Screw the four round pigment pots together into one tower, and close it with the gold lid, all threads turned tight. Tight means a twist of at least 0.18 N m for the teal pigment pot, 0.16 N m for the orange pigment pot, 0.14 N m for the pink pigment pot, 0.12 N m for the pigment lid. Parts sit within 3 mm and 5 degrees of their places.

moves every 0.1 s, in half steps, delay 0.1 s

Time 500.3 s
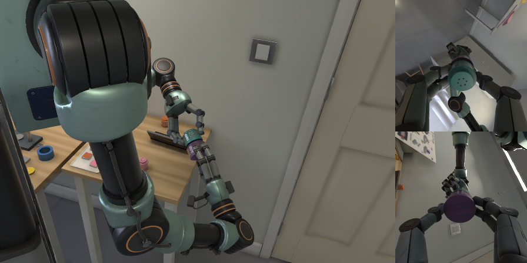C536 R510640421460457581500411454047t500464645i512528646m488528646e479616343 L504635432540542419571430499041t500532645i512475646m488474646e409616444

R498498500493492515500 L501500494507508485500
R498498500485484532500 L501500496515516467500
R500496500471470557500 L501500496529530441500
R500496502460458579500 L501498496540542419500
R500496502459454587500 L503498497544548409500
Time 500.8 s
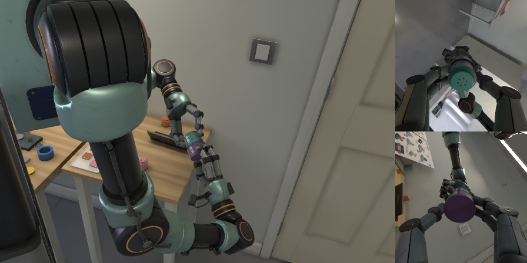C536 R510640420460458581527410466047t500464645i512528646m488528646e479616343 L504636431541543419551416481041t500532645i512475646m488474646e410616443

R500498502455452593500 L502498498545548405500
R499498504455452593500 L500498498545548407500
R499498504456454591500 L501498496547548408500
R500498502456454589500 L501496496547548408500
R500498502455452593500 L499496496545550405500
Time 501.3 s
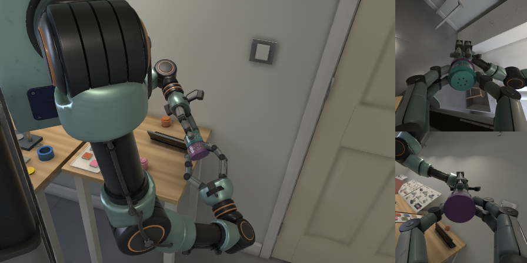C536 R510641421460458581588458522047t500464645i512528646m488528646e480616343 L505636431540542419461428443041t500532645i512475646m488474646e411616443

R498498502455452593500 L499498494545550405500
R497500503456454591500 L499498496545548407500
R497500503455454593500 L497498495547548408500
R497500503455452593500 L497498495547548406500
R496500501456454589500 L495498493544548409500
